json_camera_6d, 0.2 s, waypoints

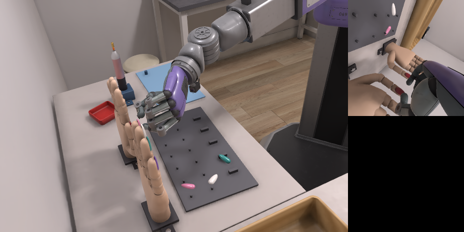R -73 12 608, -90 44 -1, 32 64 -70, 7, tips 18 29 104, 18 66 105, 6 36 87, -9 31 79, -19 33 70. Base. Camera 1312, -11 -78 -61
{"arm": {"position": [-0.073, 0.012, 0.608], "rotation": [0.299, 0.632, 0.715, 0.321, 0.639, -0.699], "gripper": 0.007, "thumb": [0.018, 0.029, 0.104], "index": [0.018, 0.066, 0.105], "middle": [0.006, 0.036, 0.087], "ring": [-0.009, 0.031, 0.079], "little": [-0.019, 0.033, 0.070]}, "base": [0.000, 0.000, 0.000]}

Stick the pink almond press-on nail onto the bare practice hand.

{"arm": {"position": [-0.066, 0.004, 0.605], "rotation": [0.300, 0.632, 0.714, 0.321, 0.638, -0.700], "gripper": 0.007, "thumb": [0.018, 0.029, 0.104], "index": [0.018, 0.067, 0.105], "middle": [0.006, 0.037, 0.087], "ring": [-0.009, 0.031, 0.078], "little": [-0.018, 0.033, 0.071]}, "base": [0.000, 0.000, 0.000]}
